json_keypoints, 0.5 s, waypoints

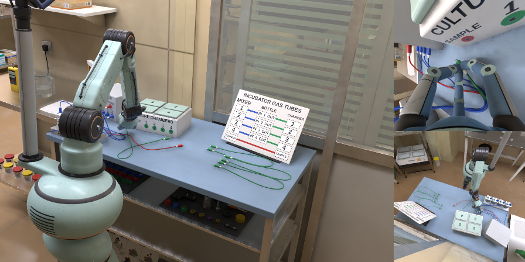R 523 236 42, 51 56 -65, -44 -48 -76, 2, tips 0 -4 144, 11 4 145, -10 4 146. Base. Camera -963 -968 897, 80 43 -42, 49 -87 5
{"arm": {"points": [461.7, 168.1, 119.8, 527.7, 241.1, 50.3, 518.2, 230.7, 33.7], "thumb": [0.0, -3.8, 144.2], "index": [11.3, 3.9, 145.0], "middle": [-10.1, 4.4, 145.6]}, "base": [0.0, 0.0, 0.000]}

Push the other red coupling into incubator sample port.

{"arm": {"points": [436.3, 131.0, 140.0, 482.6, 217.0, 69.6, 476.3, 205.7, 54.4], "thumb": [0.0, -0.5, 142.5], "index": [2.4, 1.3, 140.6], "middle": [-0.4, 0.3, 140.7]}, "base": [0.0, 0.1, 0.000]}
